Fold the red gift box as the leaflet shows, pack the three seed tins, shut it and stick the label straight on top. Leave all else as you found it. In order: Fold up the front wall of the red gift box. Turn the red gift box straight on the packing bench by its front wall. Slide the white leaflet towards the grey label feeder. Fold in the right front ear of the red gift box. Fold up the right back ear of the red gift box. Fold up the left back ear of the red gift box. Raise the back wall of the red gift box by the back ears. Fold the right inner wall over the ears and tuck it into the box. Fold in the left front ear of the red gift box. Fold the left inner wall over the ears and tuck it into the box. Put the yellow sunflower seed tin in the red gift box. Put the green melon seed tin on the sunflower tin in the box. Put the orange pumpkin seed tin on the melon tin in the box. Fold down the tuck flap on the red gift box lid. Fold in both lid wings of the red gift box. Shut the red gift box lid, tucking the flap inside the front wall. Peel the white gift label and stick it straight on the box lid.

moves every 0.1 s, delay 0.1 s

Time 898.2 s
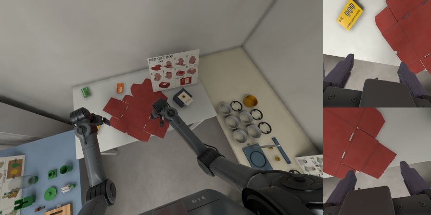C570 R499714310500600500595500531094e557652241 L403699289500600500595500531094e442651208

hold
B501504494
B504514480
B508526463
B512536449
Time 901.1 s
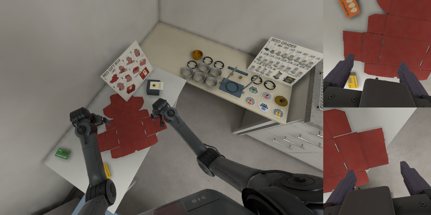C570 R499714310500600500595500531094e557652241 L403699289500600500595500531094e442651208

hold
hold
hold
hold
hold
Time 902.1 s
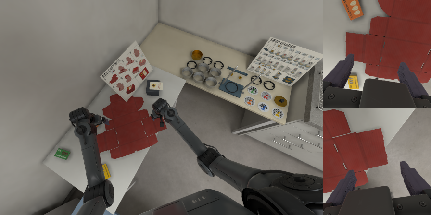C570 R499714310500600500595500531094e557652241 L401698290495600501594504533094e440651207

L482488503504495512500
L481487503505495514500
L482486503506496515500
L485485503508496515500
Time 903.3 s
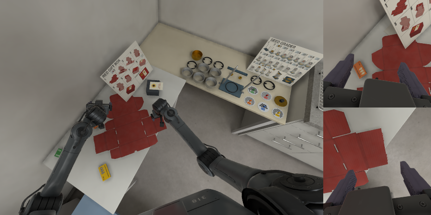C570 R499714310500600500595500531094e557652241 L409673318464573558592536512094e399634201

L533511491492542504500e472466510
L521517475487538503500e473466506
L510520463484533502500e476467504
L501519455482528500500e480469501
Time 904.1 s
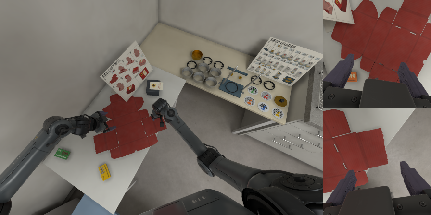C570 R499714310500600500595500531094e557652241 L422685293518593532554518418094e379607205

L488502465487508498500e493486498
L491500474490505498500e496491499
L494499483493503499500e498494500
L497499492
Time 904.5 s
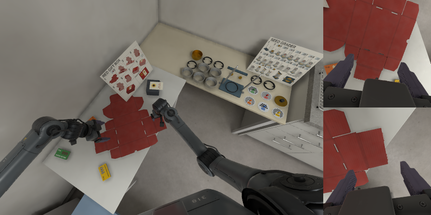C570 R499714310500600500595500531094e557652241 L417685278523596514546501411094e376600203

hold
hold
hold
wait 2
R496498500501499500500
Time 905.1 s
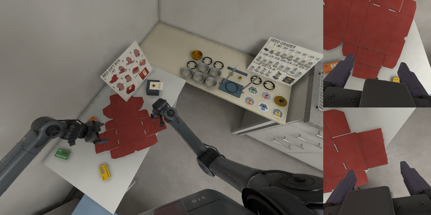C570 R499714310500600500595500531094e557652241 L417686277523597512545500411094e375599203

R487494501502496501500
R475488502504491501500
R463481501506486501500
R453475499508482501500
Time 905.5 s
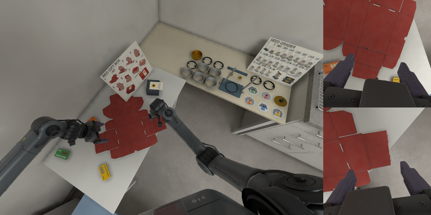C570 R493712310499600503593500538094e555651243 L417686277523597512545500411094e375599203

R445471495510478501500
R441469489512475501500e485491522
R441468484514472500500e485488524
R444469479515470498500e483486524
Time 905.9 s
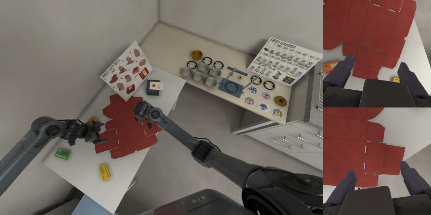C570 R470699307494598518576493565094e549648251 L417685277523597512545500411094e375599203

R448472473515470497500e482484523
R456477471515470496500e483483522 L500500500
R465483470515470494500e484482521
R475490472515471492500e485482520
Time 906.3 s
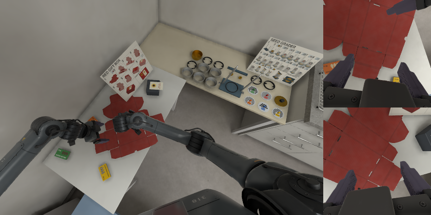C570 R448687296486592536539472588094e542641261 L417685277523597512545500411094e375599203

R484496476514474491500e486483518
R491500481513477490500e488484516
R497502486512480490500e490485514
R501504491511483491500e492487512
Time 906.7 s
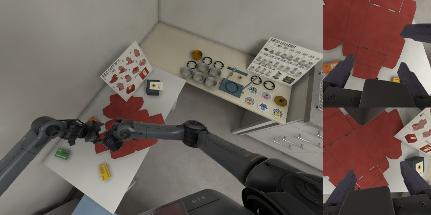C570 R440684285480584550498449586094e536633269 L417685277523597512545500411094e375599203

R504504495509487493500e494489510
R504503497506491495500
R502502499503495496500
hold
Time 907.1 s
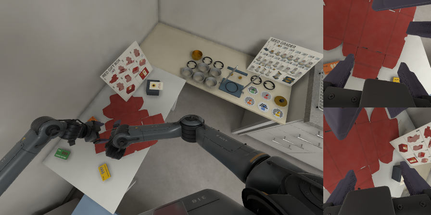C570 R441686283478579557475439575094e533628274 L417685277523597512545500411094e375599203

hold
hold
R500501500 L500501500
R500504500e500503501 L500504500e500503501
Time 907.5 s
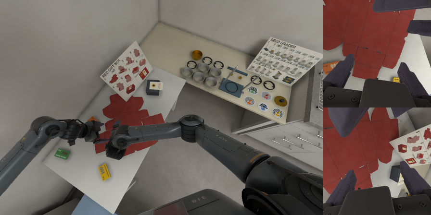C570 R441686283479579558472439574094e533628273 L417685277523597512545500411094e375599203

R500510500e500509501 L500510500e500509501
R500516500e500516501 L500516500e500516500
R500521500e500519501 L500521500e500520500
R500525500e499518502 L500525500e501522501
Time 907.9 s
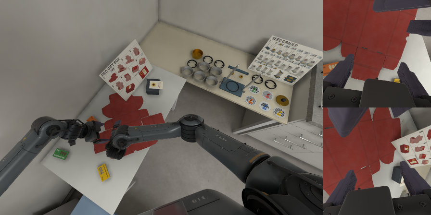C570 R441687283479579558472439574094e532627274 L417686277523597512545500411094e375598203

R500523500e499518501 L501523500e501521500
R500519500e500519501 L501519499e500519500
R500519499e501520501 L500519500e500519500
R500519500e501520500 L499518500e500519500
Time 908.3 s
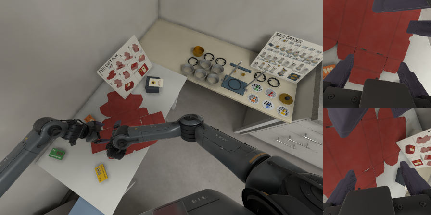C570 R441688283479579558472439574094e532626274 L417687277523597512545500411094e376599203

R500519500e500519501 L500519500e500519500
R500518500e500519501 L500519500e500519500
R500519500e500519501 L500520500e500520500
R500519500e500520501 L500519500e500519500
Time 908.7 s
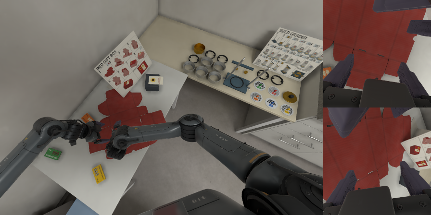C570 R441688283479579558472439574094e532627274 L417687277523597512545500411094e376600203

R500519500e500520500 L500519500e500519500
R500519500e500520500 L500519500e500519500
R500520500e500520501 L500519500e500520500
R500520500e500520501 L500519500e500520500
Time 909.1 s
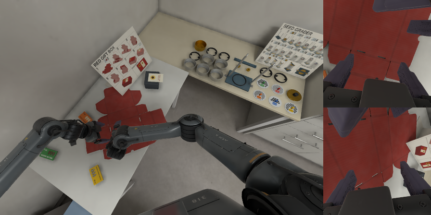C570 R441688283479579558472439574094e532626274 L417687277523597512545500411094e375599203

R500520500e500520501 L500520500e500520500
R500520500e500520500 L500520500e500520500
R500519500e501520500 L500519500e500520500
R500515500e501520500 L500516500e499518500
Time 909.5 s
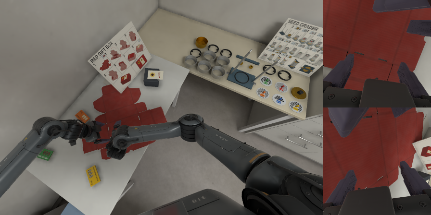C570 R441688283479579558472439574094e532626274 L417687277523597512545500411094e375599203

R500510500e501518499 L500510500e499514500
Re501510499
hold
hold
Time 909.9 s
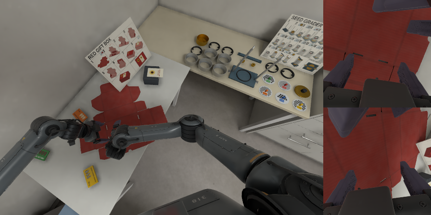C570 R441686283479579558472439574094e533628274 L417685277523597512545500411094e375599203

R500501500
hold
R500503500
R500515500
R500527499
